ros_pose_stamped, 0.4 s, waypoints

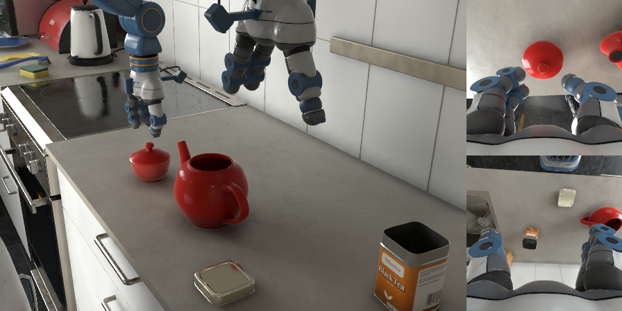R 466 -167 346, 0 0 -100, 0 100 0, 115, tips 0 -72 116, 15 70 117, -15 70 117. L 520 357 134, 0 0 -100, 0 -100 0, 47, tips 0 35 116, 15 -34 117, -15 -34 117. Camera 107 -660 528, 48 78 -40, 85 -52 0
right_pose: {position: {x: 0.4660, y: -0.1669, z: 0.3461}, orientation: {x: 0.000, y: -1.000, z: 0.000, w: 0.000}}
right_gripper: {position: 0.1146}
right_thumb: {thumb_x: 0.0000, thumb_y: -0.0716, thumb_z: 0.1158}
right_index: {index_x: 0.0153, index_y: 0.0704, index_z: 0.1174}
right_middle: {middle_x: -0.0153, middle_y: 0.0704, middle_z: 0.1174}
left_pose: {position: {x: 0.5198, y: 0.3575, z: 0.1337}, orientation: {x: 1.000, y: 0.000, z: -0.001, w: 0.000}}
left_gripper: {position: 0.0467}
left_thumb: {thumb_x: 0.0000, thumb_y: 0.0351, thumb_z: 0.1156}
left_index: {index_x: 0.0152, index_y: -0.0341, index_z: 0.1174}
left_middle: {middle_x: -0.0152, middle_y: -0.0341, middle_z: 0.1174}

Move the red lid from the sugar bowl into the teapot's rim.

right_pose: {position: {x: 0.4657, y: -0.1670, z: 0.3460}, orientation: {x: 0.000, y: -1.000, z: 0.000, w: 0.000}}
left_pose: {position: {x: 0.5198, y: 0.3577, z: 0.1292}, orientation: {x: 1.000, y: 0.000, z: 0.000, w: 0.000}}
left_gripper: {position: 0.0399}
left_thumb: {thumb_x: 0.0000, thumb_y: 0.0308, thumb_z: 0.1159}
left_index: {index_x: 0.0152, index_y: -0.0284, index_z: 0.1176}
left_middle: {middle_x: -0.0152, middle_y: -0.0284, middle_z: 0.1176}
